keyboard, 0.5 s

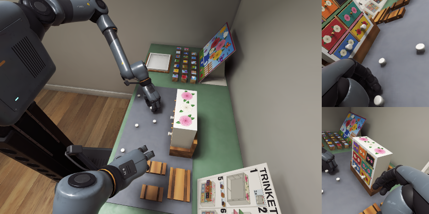R -85 479 183, -18 91 38, 90 -1 44, 74, tips 17 1 124, 28 92 125, 6 92 125, -13 40 66. L -43 683 565, 0 100 0, -66 0 75, 31, tips 17 -23 124, 26 -70 125, 6 -70 125, -13 -40 67. Base. Camera 719, 1 77 64, 100 -2 0

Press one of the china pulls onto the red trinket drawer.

L> f3 x10 thumb 0 -6 -1 index 0 5 0 middle 0 5 0
